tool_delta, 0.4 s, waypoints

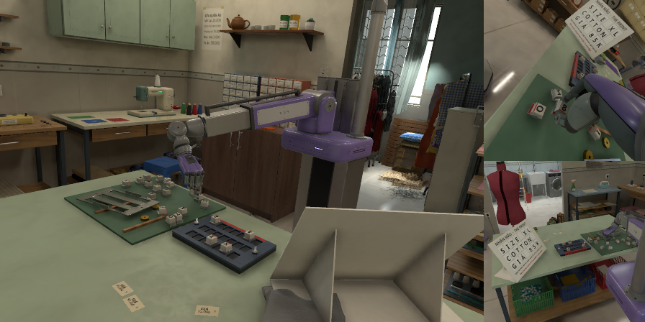R -139 453 1164, 0 100 0, 67 0 -75, 3, tips 15 31 122, 16 65 123, 7 33 80, -8 30 73, -17 31 64. Base. Camera 518, 2 27 96, 100 -8 0

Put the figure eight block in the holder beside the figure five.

R500500486500500500497t501506499i501495499m500500495r500499496l501500499 B500500500
